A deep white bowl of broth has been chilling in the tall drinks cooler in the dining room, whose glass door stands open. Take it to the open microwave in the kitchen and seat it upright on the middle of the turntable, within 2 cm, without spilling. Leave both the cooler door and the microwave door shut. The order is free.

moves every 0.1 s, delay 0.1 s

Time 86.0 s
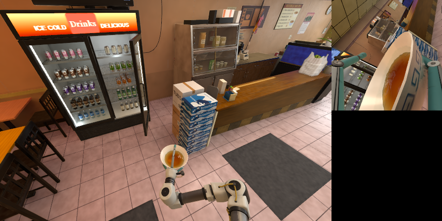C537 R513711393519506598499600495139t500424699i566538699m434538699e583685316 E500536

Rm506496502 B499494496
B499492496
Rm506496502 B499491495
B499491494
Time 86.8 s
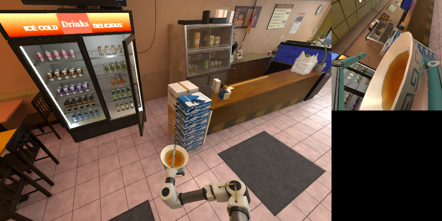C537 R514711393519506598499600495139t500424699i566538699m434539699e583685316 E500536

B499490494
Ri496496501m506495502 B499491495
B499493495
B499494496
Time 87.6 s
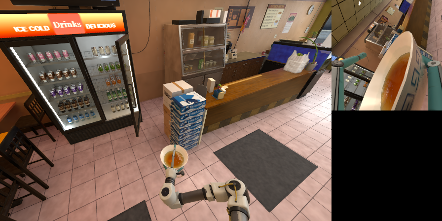C536 R513711393519506598499600495139t500424699i566538699m434538700e582685316 E500536

B500499499
hold
Ri494496502m505496501 B499498499
B499497499
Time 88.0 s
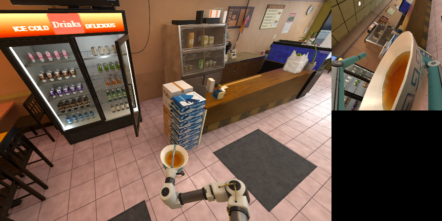C537 R513711393519506598499600495139t500424699i566538699m435538700e583685316 E500536

B500497498
Ri494496501 B500497498
B500496498
B499495497
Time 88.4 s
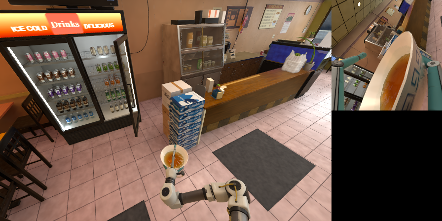C537 R513711393519506598499600494139t500424699i566538700m434538700e583685315 E500536

B499495497
B499495497
B500494496
B499493496
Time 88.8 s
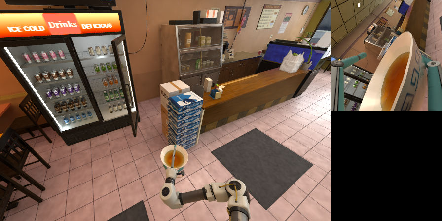C537 R513711393519506598499600495139t500424699i566538699m434538700e583685316 E500536

B499493496
Ri495497501 B499493495
B499492495
B499491495
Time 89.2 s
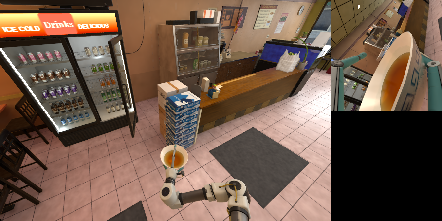C537 R513711393519506598499600495139t500424699i566538699m434538700e583685316 E500536

Rm505496500 B499491494
B499491494
B499490494
Rm505496501 B499489494
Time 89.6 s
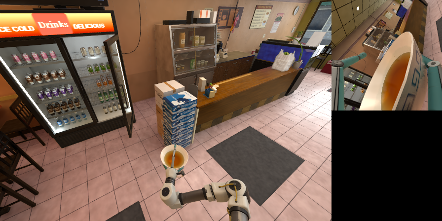C537 R514711393519506598499600495139t500424699i566539699m434538699e583685316 E500536

B498489493
B498489493
Ri495496501m505496502 B498488493
B499488493
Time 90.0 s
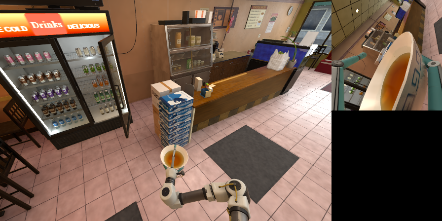C536 R514710393519505598499600495139t500424699i566539699m434538699e583685316 E500536

B499487492
Ri495495502m506496502 B498487492
B498487492
Ri495495501 B498487491
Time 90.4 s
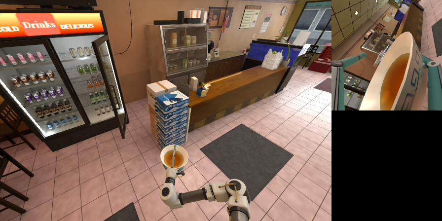C537 R513711393519506598499600495140t500424699i566538700m433539700e583685316 E500536

B498486491
Ri495496501 B498485491
Rm507495501 B499485491
B498485491
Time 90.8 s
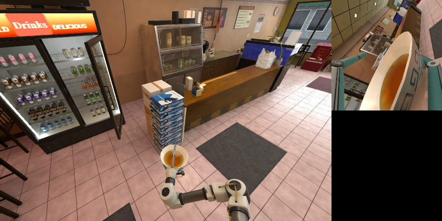C536 R514710393519505598499600495140t500424699i566538699m434539700e583685316 E500536

B498485491
B498484491
B498484490
B498484490
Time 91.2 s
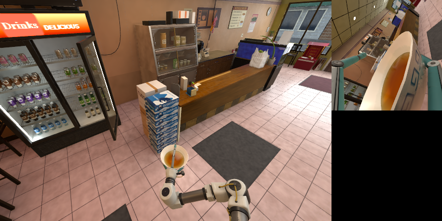C536 R514711393519506598499600495139t500424699i566538699m434538700e583685316 E500536

Ri495497501 B498484489
B498484489
Rm505495501 B498484489
B498483490
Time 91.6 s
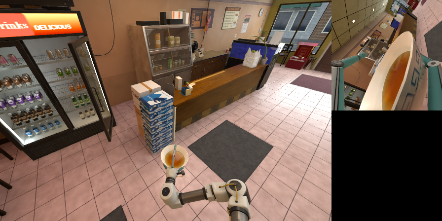C536 R515710394519505598499600495139t500424699i566538699m434538700e584685317 E500536

B498484490
B498484490
B498482489
Rm506496501 B497481489
